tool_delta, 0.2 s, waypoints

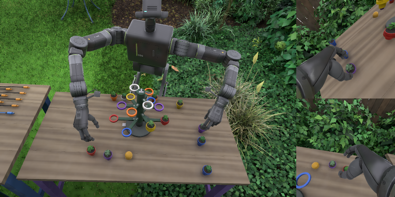R -207 804 484, 41 91 -9, -23 0 -97, 58, tips 15 10 124, 24 83 125, 6 84 125, -10 40 66, -21 39 59. L 403 899 637, -20 98 7, 34 0 94, 61, tips 14 -9 124, 24 -85 126, 7 -84 125, -10 -40 66, -21 -39 60. Base. Camera 998, 5 74 67, 100 -7 0

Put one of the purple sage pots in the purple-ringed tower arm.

R500500500500500500499t500500500i500500500m500501500r500501499l500500500 L496503503500500500501t500500500i500500500m500500501r500500500l500500500 B500500500
